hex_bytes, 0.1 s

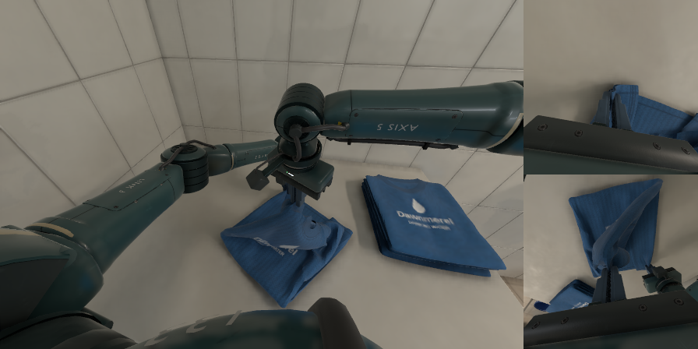R 78 304 279, 13 98 16, -73 -2 69, 3. L 98 506 513, 13 99 11, 79 -3 -62, 6. Base. Head 18 40. Camera 1341, 0 64 77, 100 0 0

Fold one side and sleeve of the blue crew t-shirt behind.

7E87E57D67FA7EA82EFC57EF7EF7A18138167DAEEA800800800800800
